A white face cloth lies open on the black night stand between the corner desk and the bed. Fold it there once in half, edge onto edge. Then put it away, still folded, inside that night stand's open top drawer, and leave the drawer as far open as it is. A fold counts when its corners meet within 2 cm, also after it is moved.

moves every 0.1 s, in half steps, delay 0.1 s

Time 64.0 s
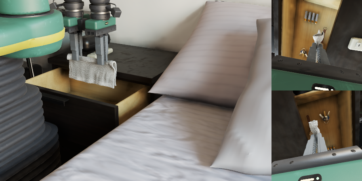C521 R473595553500600499447499415008e465456522 L450595568500600500553501585007e398468568

R501594498 L499594498
R493580489 L493580489
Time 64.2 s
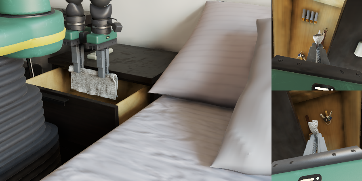C521 R474606554500600499447499415008e467464528 L450606568499600499553501585007e402476569

R486566477 L486566479
R481552467 L479552466
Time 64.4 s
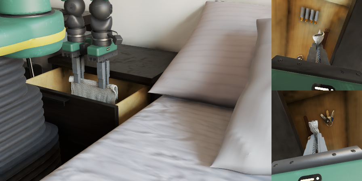C521 R473615553500600499447499415008e468472532 L450615567499600499553501585007e406482569

R475544459 L473544458
R474542456 L473542458
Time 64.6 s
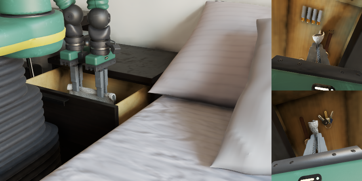C521 R471622550500600500447500415008e467476535 L448622564499600500553501585007e409485567

R474546461 L474546461
R478546468 L478548468e527532475
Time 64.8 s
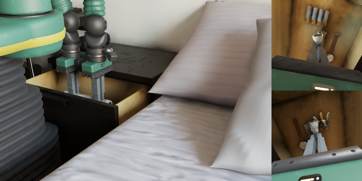C521 R469626545500600500447500415008e465480538 L445626560500600500553500585007e412487563

R486544477 L484546476e516536490
R491530487 L491530487e506528500
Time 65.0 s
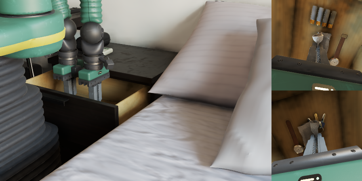C521 R467632542500600500447500415008e464485540 L443632556500600500553500585007e416490560

R495512494 L495512494e501514502
Le499504502
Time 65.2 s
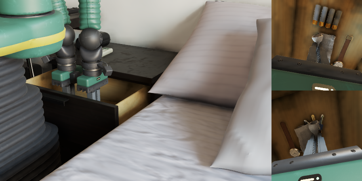C521 R466636540500600500447500415008e463489541 L442636555500600500553500585007e417493560

hold
hold
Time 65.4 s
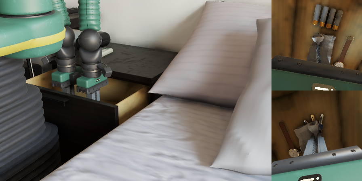C521 R465636540500600500447500415008e463489541 L442636555500600500553500585007e417494560

R500496500500500500528 L498496499500500500529
R500494500 L498494499
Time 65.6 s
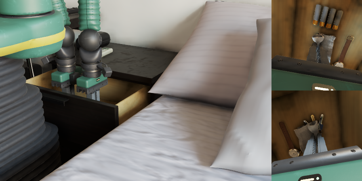C521 R465636540500600500447500415008e463489541 L442636555500600500553500585007e417494559

L499492498
R498490499500500500515 L499490498500500500516
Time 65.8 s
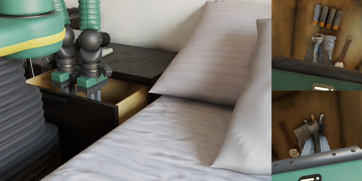C521 R466636540500600500447500415025e463489541 L442636555500600500553500585024e417493559

R498474499 L498474499
R498454499500500500504 L498456499500500500505
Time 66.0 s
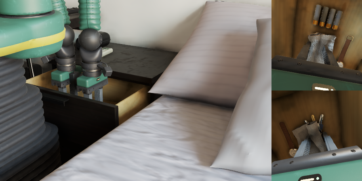C521 R466635540500600500447500415040e463489541 L442635555500600500553500585040e417493559

R498438499 L500438500
R499428498500500500505 L498428499500498500505
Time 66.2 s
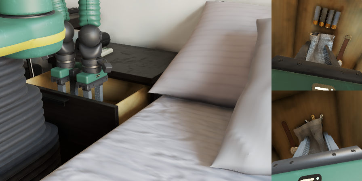C521 R466631540500600500447500415044e463484540 L442631555500600500553500585045e415489560

R499418498 L498416499
R498408499500500500504 L498408499500500500504
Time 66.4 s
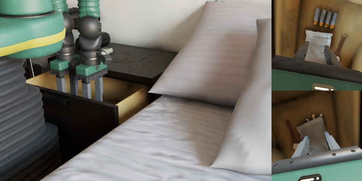C521 R466624540500600500447500415049e463477537 L442624555500600500552500585050e413483560

R498398499 L498398499
R498392499498500499505 L498394499500500500504e441432515
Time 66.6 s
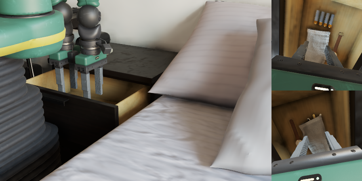C521 R466614540500600500447500415053e462468533 L442614555500600500552500585054e409475561

R498392499 L498392499e438436512
R500398500 L500398500e442442505
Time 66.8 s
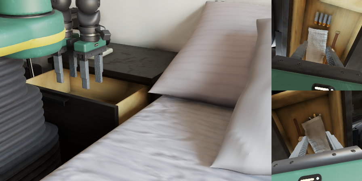C521 R466603540500600500447500415058e461458526 L442603555500600500552499585058e403467561

R500416500 L500418500e456456499
R498440499 L498442499
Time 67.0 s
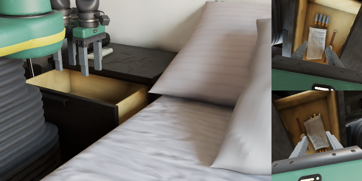C521 R466593540500600500447500415058e460450518 L442593555501600501552499585058e397460562

R498468499 L498468499
R500488500500500500503 L500488500498500501503
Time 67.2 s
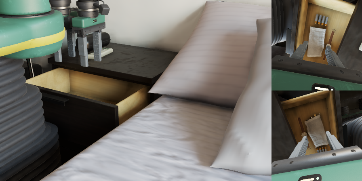C521 R465586540500600500447500415058e459445512 L442586555500600501552499585058e393457561

hold
L498498499500500500500
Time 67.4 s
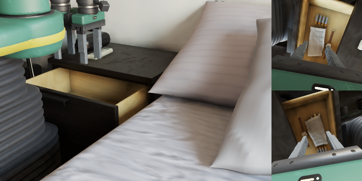C521 R466585540500600500447500415061e458444511 L442585555500600500552500585061e392456561

L499498498
hold
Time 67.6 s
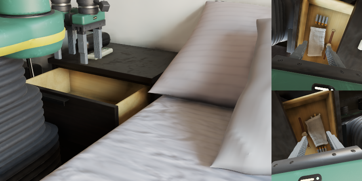C521 R466585540500600500447500415061e458444511 L442585555500600500552500585061e392456561

hold
R498498499
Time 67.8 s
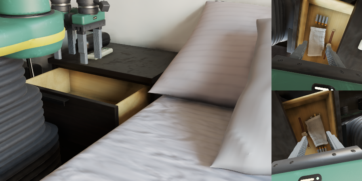C521 R466585540500600500447500415061e458444511 L442585555500600500553500585061e393456561

hold
hold
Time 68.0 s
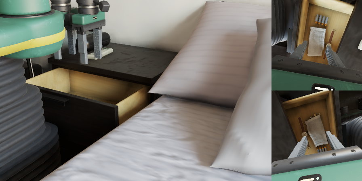C521 R466585540500600500447500415061e458444511 L442585555500600500552500585061e393456561

hold
hold
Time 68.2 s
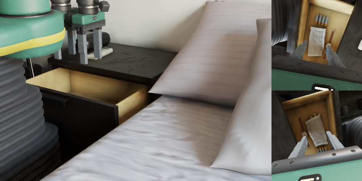C521 R466585540500600500447500415061e458444511 L442585555500600500552500585061e393456561

hold
hold
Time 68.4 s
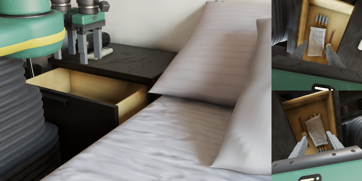C521 R466585540500600500447500415061e458444511 L442585555500600500552500585061e393456561

done
